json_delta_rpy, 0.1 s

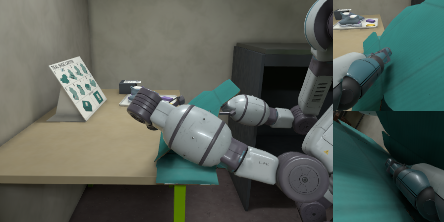R 602 -163 721, 25 31 -92, 57 72 39, 34, tips 72 128 92, 38 177 121, 6 189 126. L 659 67 820, -47 -13 -87, -21 98 -3, 30, tips 72 -128 92, 38 -173 125, 7 -184 132. Base. Camera 636 969 1217, 8 -95 -29, -100 -8 1

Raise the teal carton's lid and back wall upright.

{"right": {"grip": 0.16}, "left": {"position": {"x": 10.9, "y": -0.2, "z": 3.0}, "rotation": {"roll": -1.7, "pitch": 0.9, "yaw": 0.7}, "grip": 0.24, "middle": {"middle_x": 0.4, "middle_y": -2.8, "middle_z": -2.7}}}
